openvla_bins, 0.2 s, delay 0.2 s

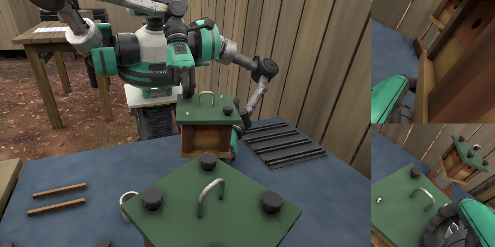R 2 -95 661, 1 86 51, 18 50 -85, 19, tips 14 30 124, 23 64 125, 5 63 124, -10 43 56, -22 42 51. L 64 102 719, -91 40 -10, -31 -49 82, 78, tips 15 2 124, 24 -91 126, 6 -91 126, -10 -43 56, -22 -42 51. Base. Camera 513, 0 -86 -51

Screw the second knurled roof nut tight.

128 128 129 127 203 173 11 128 128 128 128 128 128 128 128 128 128 128 128 128 128 128 128 128 128 128 128 128 169 128 128 128 128 128 128 128 128 128 128 128 128 128 128 128 128 128 128
